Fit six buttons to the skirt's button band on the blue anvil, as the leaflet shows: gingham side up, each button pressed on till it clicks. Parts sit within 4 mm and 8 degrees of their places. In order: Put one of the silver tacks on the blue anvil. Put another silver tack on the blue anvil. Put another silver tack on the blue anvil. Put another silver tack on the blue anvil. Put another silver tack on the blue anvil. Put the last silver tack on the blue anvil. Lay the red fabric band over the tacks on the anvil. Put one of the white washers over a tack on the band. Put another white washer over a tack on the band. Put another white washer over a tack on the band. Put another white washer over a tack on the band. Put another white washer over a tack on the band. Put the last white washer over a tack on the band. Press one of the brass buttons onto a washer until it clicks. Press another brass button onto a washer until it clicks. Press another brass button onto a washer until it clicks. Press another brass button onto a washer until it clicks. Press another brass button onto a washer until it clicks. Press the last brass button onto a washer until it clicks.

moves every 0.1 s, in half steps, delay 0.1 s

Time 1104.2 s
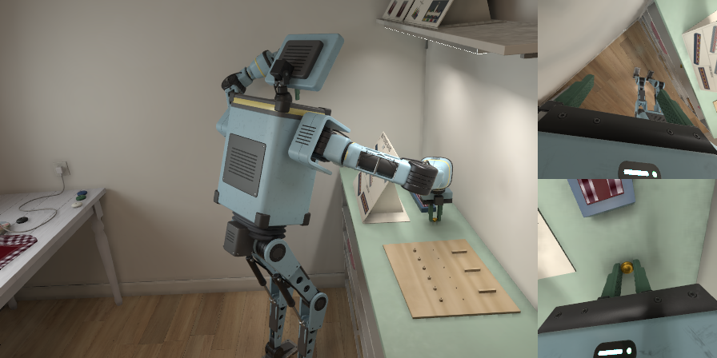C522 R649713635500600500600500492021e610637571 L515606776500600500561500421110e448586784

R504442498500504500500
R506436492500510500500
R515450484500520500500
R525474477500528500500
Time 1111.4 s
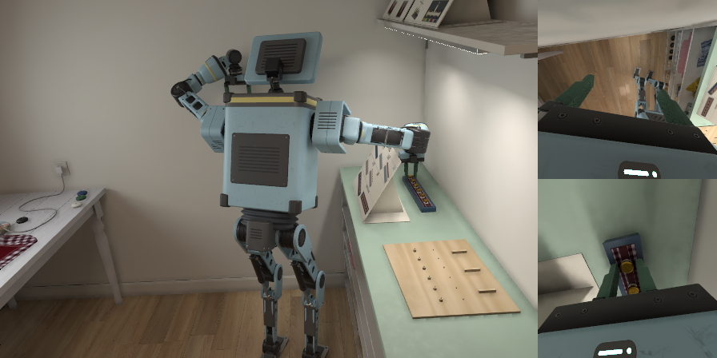C522 R654707735499600500600501493031e635636661 L451606791500600500592500462110e388586765

R500464500
R500444500
R499430498500500500503
R493418494
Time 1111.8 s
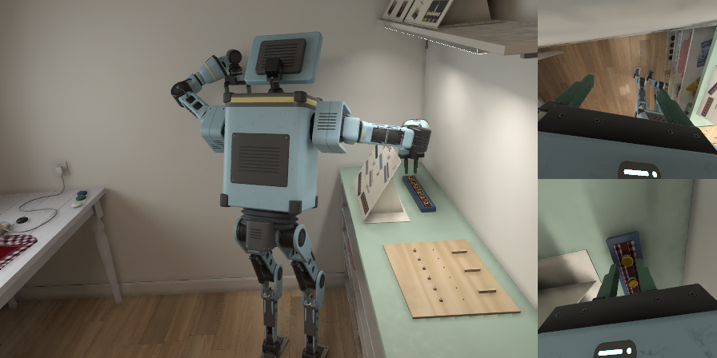C522 R654697734500600500600500493031e636632659 L451606791500600500592500462110e388586765

R481414486500500500510
R465420474
R451430462498500501516
R450444458
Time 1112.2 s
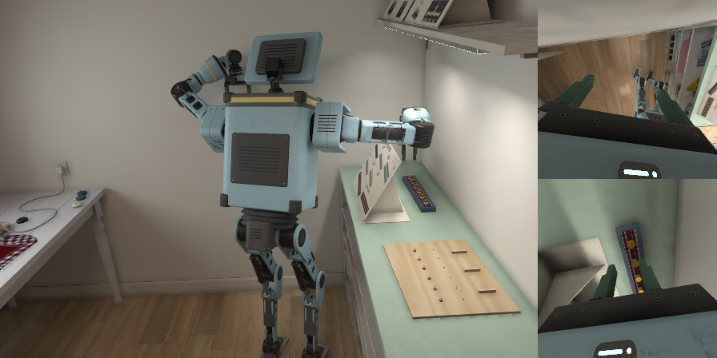C522 R648679730500600501600500494047e638626652 L451606791500600500592500462110e388586765

R454456463500500500503
R464468472
R474476480
R487488490499500503500
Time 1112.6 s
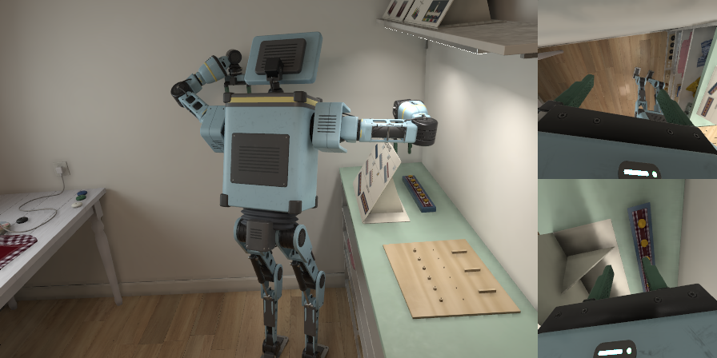C522 R638670722501600501600499494050e637622645 L451606791500600500592500462110e388586765

hold
hold
hold
hold
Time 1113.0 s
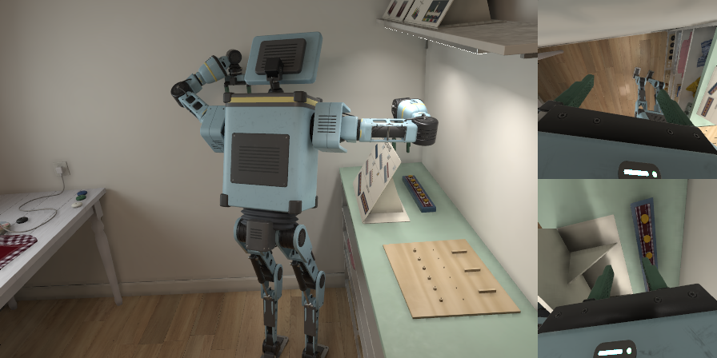C522 R638669722500600500600500494050e637622645 L451606791500600500592500462110e388586765

hold
hold
hold
hold
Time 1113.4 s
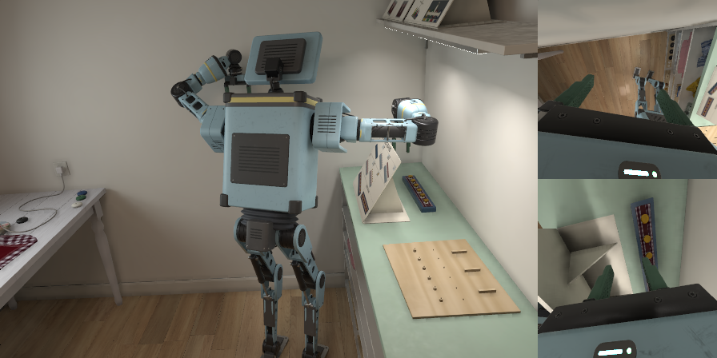C522 R638669722500600500600500494050e637622645 L451606791500600500592500462110e388586765

hold
hold
hold
hold
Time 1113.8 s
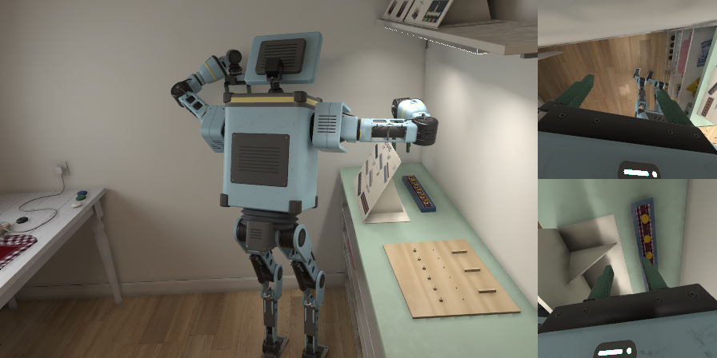C522 R638669722500600500600500494050e637622645 L451606791500600500592500462110e388586765

done
